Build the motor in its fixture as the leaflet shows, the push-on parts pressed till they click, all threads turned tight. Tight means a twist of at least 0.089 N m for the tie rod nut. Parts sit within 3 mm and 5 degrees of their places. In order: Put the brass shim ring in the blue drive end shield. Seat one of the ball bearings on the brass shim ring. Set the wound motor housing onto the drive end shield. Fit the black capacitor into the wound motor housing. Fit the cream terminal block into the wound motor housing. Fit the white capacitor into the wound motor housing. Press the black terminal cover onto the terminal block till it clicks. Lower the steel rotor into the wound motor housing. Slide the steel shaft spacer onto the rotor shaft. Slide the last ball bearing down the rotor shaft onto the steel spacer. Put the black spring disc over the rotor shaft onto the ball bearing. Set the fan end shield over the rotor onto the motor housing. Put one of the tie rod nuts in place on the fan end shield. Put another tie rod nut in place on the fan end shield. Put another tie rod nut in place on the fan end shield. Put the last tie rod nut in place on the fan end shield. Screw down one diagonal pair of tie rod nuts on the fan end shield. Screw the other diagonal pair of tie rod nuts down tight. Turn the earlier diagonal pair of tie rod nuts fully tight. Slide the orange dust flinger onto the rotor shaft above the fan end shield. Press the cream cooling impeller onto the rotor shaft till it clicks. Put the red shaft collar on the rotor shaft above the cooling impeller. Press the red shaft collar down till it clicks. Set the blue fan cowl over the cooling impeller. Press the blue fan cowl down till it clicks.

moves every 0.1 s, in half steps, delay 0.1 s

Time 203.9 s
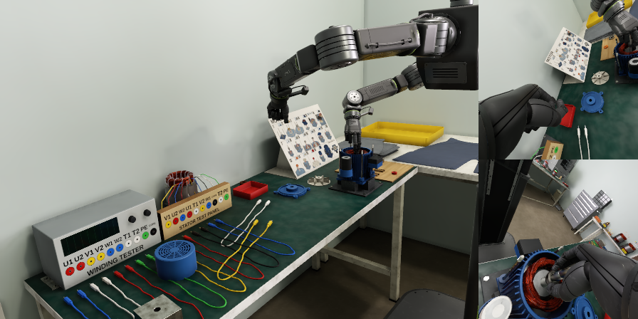C517 R609616633500600499481499402018t512523604i520555605m505553605r491536547l482535543e681553670 L531577588500600500509500400000t529446586i518465554m505466553r491468550l482469546e560511500

Rt501511497i500495499m500494497
Rt501509498i500496499m500495498
hold
hold
Rt500505499i500498500m500497499
Rt500501500i499500500m501500500
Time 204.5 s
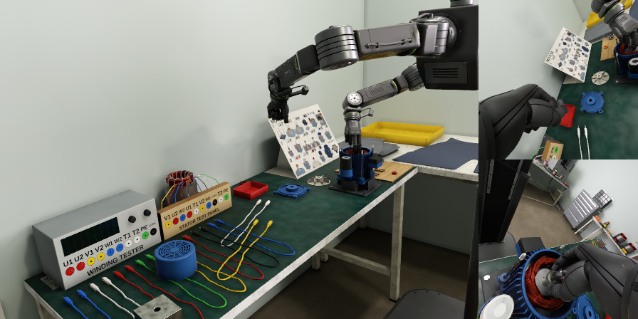C517 R609617633500600499480499402019t512523604i520555605m504553605r491536547l482535543e681554669 L531577588500600500509500400000t529446586i518465554m505466553r491468550l482469546e560511500

Rt500499500i500501500m500501500
Rt500498500i500502500m500501500
Rt500498500i500502500m500502500
Rt500497500i500503500m500502500
Rt500494500i500506500m500508500r500499503l500499503
R503498499t501495500m500509500
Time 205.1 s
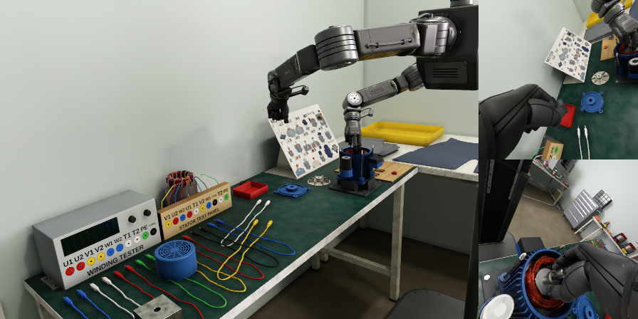C517 R609617633500600499480499402024t512521604i520558605m505556605r491536547l482535543e681554669 L531577588500600500509500400000t529446586i518465554m505466553r491468550l482469546e560511500

Rr500498506l500499505
Rm501502500r500500503
R503482499r500500503
R503450499m500498500r500500502l500500501
R502418501m500499500l501500501e504464524
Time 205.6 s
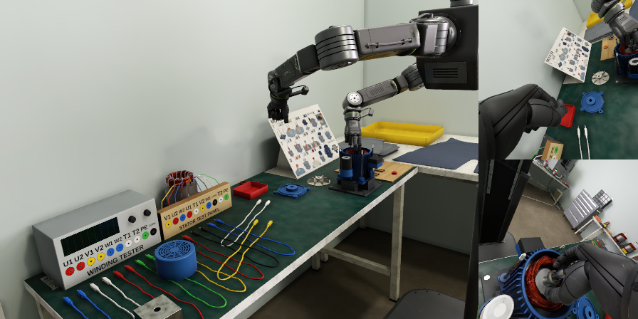C517 R609617633500600499480499402036t513516604i520563605m505565605r491535552l481534548e681554669 L531577588500600500509500400000t529446586i518465554m505466553r491468550l482469546e560511500

R502394501r500500502e503454530
R505392507500508500500e511452532
R513408520498520499500r500500501l500500501
R519432534498532499500r500499501
R525458550498542499500
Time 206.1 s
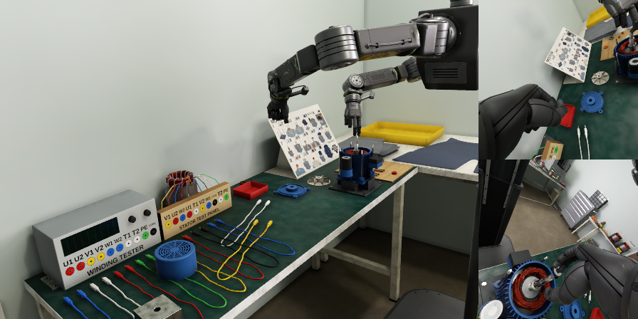C517 R609597634499600500476500403036t513515604i520563605m505564605r491534555l482534549e684545675 L531577588500600500509500400000t529446586i518465554m505466553r491468550l482469546e560511500

R530480561498548499500l500499501
R536496569498550499500
R538510572499550497500
R540522577501550498500
R542532583500550500500
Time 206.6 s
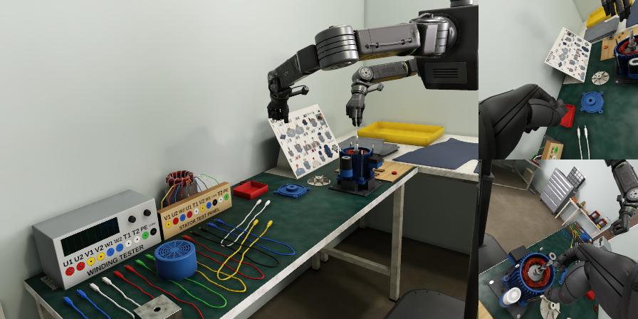C517 R615593647500600499445499416036t513515604i520563605m505564605r491534556l482533550e698542679 L531577588500600500509500400000t529446586i518465554m505466553r491468550l482469546e560511500

R547542585500550500500
R550550589502550501500e566490497
R553556593502550501500
R552562594502550501500
R551566596503550499500
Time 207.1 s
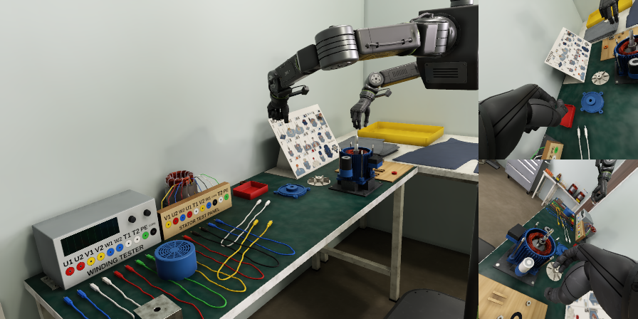C517 R624602665500600499419499442036t513515604i520563605m505564605r491534556l482533550e713540679 L531577588500600500509500400000t529446586i518465554m505466553r491468550l482469546e560511500

R549568595503550499500
R548568597502550501500
R547568594502550501500
R545566591502550501500
R544564584502550501500
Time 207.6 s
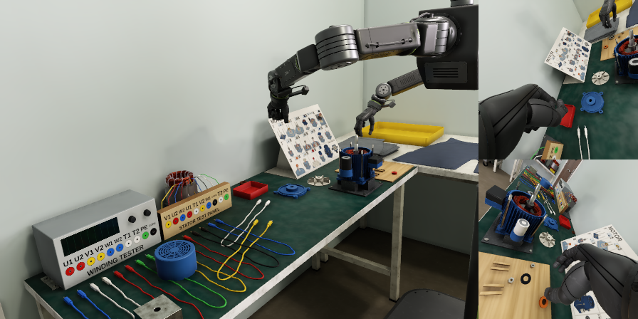C517 R633615684500600499404500471036t513515604i520563605m505564605r491534556l482533550e721542677 L531577588500600500509500400000t529446586i518465554m505466553r491468550l482469546e560511500

R541562580500550500500
R539564575501550498500
R539568570501550498500
R534572559503546499500e478528491
R525576544502540501500
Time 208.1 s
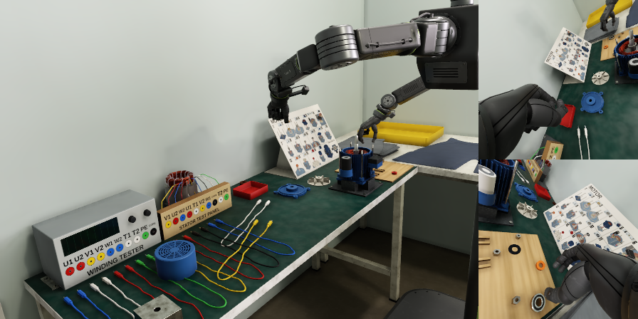C517 R642630703500600499401500511036t513515604i520563605m505564605r491534556l482533550e722546674 L531577588500600500509500400000t529446586i518465554m505466553r491468550l482469546e560511500

R516564526502528501500
R508540511
hold
hold
hold
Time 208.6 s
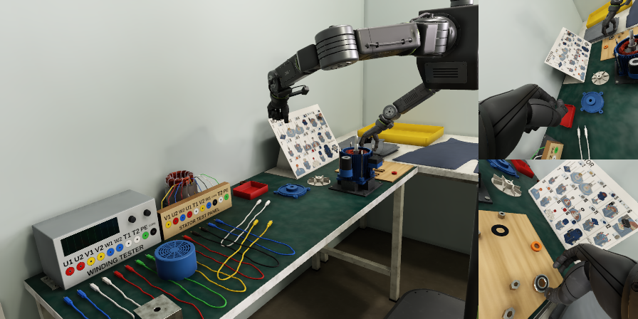C517 R646641709500600500405500530036t513515604i520563605m505564605r491534556l482533550e718552672 L531577588500600500509500400000t529446586i518465554m505466553r491468550l482469546e560511500

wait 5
R499498497
hold
hold
hold
R499518497t500497500i499503500m500503500
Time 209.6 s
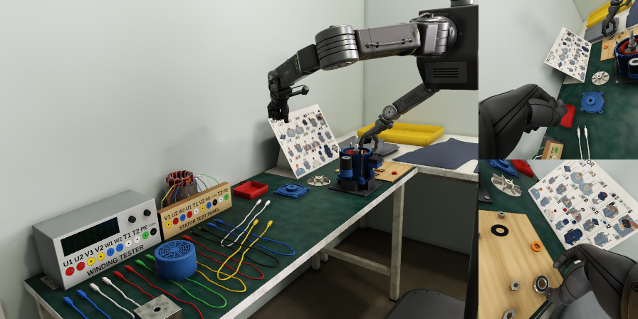C517 R645642709500600500405500530036t513515604i520563605m505564605r491534556l482533550e717552672 L531577588500600500509500400000t529446586i518465554m505466553r491468550l482469546e560511500

R499536497500502500500t500495500i499505500m500504500
R499548497m500504500
R500546500
R500540500
R503534499
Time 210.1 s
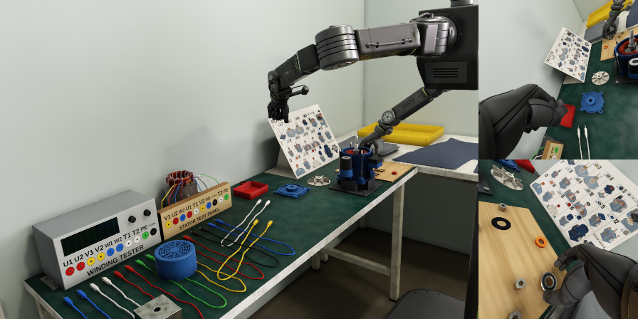C517 R645649709500600500405500531045t513511604i520568605m505568605r491534556l482533550e713557669 L531577588500600500509500400000t529446586i518465554m505466553r491468550l482469546e560511500

hold
R503510499
hold
hold
hold
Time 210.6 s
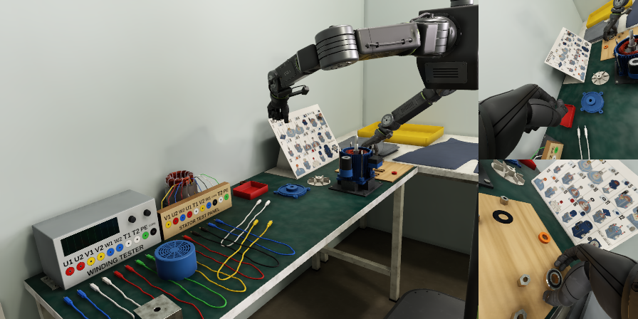C517 R645653709500600500405500531045t513511604i519568605m505568605r491534556l482533550e710561667 L531577588500600500509500400000t529446586i518465554m505466553r491468550l482469546e560511500

Rt500503500i500497500m500497500
Rt500506500i500495500m500495500
Rm500495500
Rt500505500i500495500m500495500
Rt500504500i500495500m500495500
Ri500495500m500495500
Rt500499500i500495500m500495500
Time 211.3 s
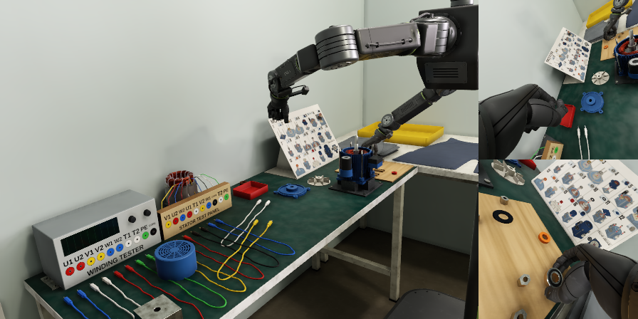C517 R645653709500600500405500531033t513516604i520562605m505562605r491534556l482533550e710561667 L531577588500600500509500400000t529446586i518465554m505466553r491468550l482469546e560511500

Rt500505499i500498499m500498499
Rt501516496i500494498m500494497r500500498l501500498
Rt502527492i499490497m499491496
R501494498t503527492i499488497m499489496r500500497
R501478498i498487497m499488496l501500498
R499456497r500500498
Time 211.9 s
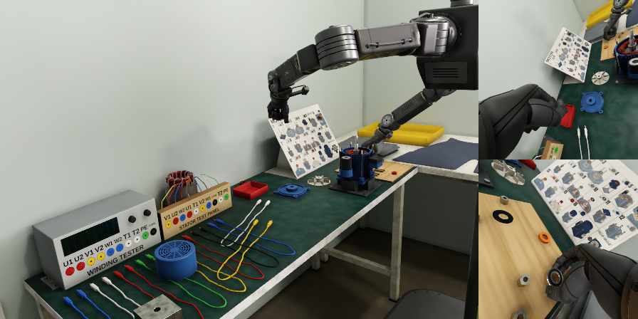C517 R645653709500600500405500531028t513519604i520560605m505559605r492533554l482533549e710561667 L531577588500600500509500400000t529446586i518465554m505466553r491468550l482469546e560511500

R498432490500496500500r500500498l501500498
R493412479500490500500i499486496r500500498l500500498e542430541
R481404453498480499500
R469400427498474499500r500500498l500500498
R459404406498470499500
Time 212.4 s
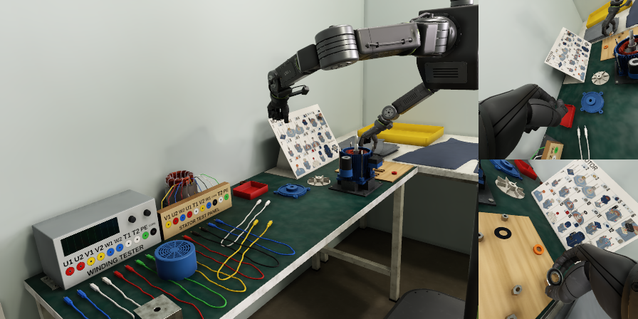C517 R643639706500600501403500526028t513519604i520559605m504559605r492533551l482533546e718550673 L531577588500600500509500400000t529446586i518465554m505466553r491468550l482469546e560511500

R454408398498470499500
R452414394499470502500t502526491m501489496r500501498l500501499
R450418393499472502500
R447420390499474502500
R445422389500474500500
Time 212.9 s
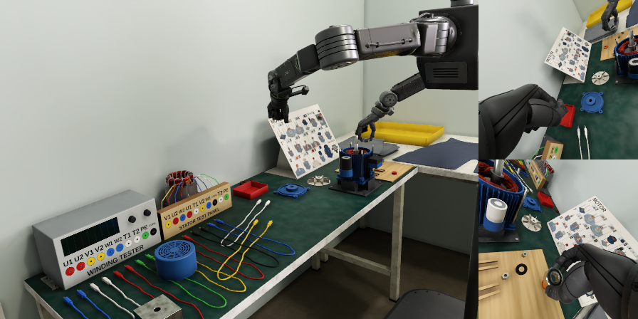C517 R634621686500600500400500505028t513519604i521559605m505559605r492534548l482534544e723542676 L531577588500600500509500400000t529446586i518465554m505466553r491468550l482469546e560511500

R444424388500474500500
R444426388499472502500
R444430388499472502500
R444432388499472502500e437506510
R444436386500470500500
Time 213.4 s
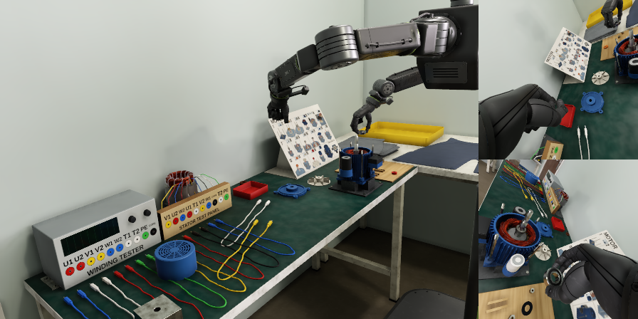C517 R622605663500600500401500486028t513519604i521559605m506559605r492534548l482534544e717543677 L531577588500600500509500400000t529446586i518465554m505466553r491468550l482469546e560511500

R447442385500468500500
R452454390498468499500
R457470397498470499500
R469498422498476499500
R483520449500482500500
